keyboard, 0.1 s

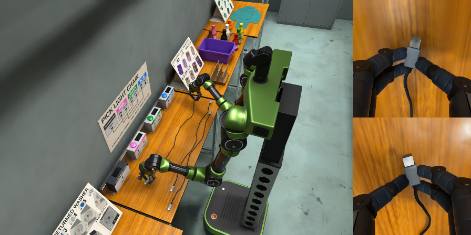R 63 1437 1566, 2 100 5, 93 0 -38, 8, tips 0 -12 144, 12 14 146, -12 13 146. L -266 1457 853, -4 100 -7, -86 0 51, 8, tips 0 12 144, 12 -14 146, -12 -12 146. Base. Camera 1498, -4 73 69, 100 6 0

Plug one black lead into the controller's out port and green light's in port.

R> a21 r10 s11 i4 q6 l1 x8 L> a3 r7 s1 k3 e4 j2 x8
